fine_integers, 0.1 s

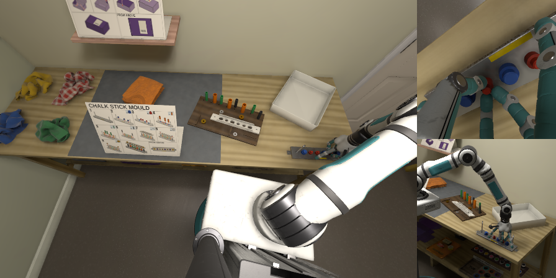R 470 -392 35, 0 0 -100, 98 21 0, 13, tips 0 -12 146, 91 -30 144, 9 12 146, -9 12 146, -89 -29 145. Base. Head 12 64. Camera 3 197 895, 43 9 -90, 21 -98 0
46978,-39159,3466,-19797,-24386,7,1251,0,-1248,14648,9150,-2953,14443,903,1192,14588,-888,1249,14589,-8929,-2861,14476,0,0,0,2082,11182

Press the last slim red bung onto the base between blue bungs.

46958,-39157,3844,-19807,-24398,6,2081,0,-1710,14656,9120,-2933,14459,1175,1543,14587,-1163,1599,14588,-8939,-2856,14469,0,4,0,2069,11178
